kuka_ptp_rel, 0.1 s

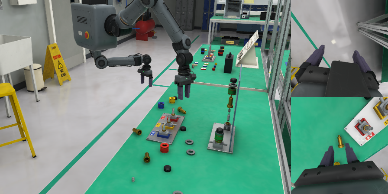R joints 7 127 -69 111 -26 14 9, 158 -669 902, -1 -7 -100, -100 7 0, 38. L joints 12 -6 -24 82 -6 -95 31, 461 41 704, 0 0 -100, 0 -100 0, 94. Torso joints 393. Base. Camera -854 -1607 1468, 57 72 -39, 78 -62 0

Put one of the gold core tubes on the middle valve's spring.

R: PTP_REL {A1 0.03, A2 -1.35, A3 -0.57, A4 -2.92, A5 0.35, A6 5.10, A7 -1.20}
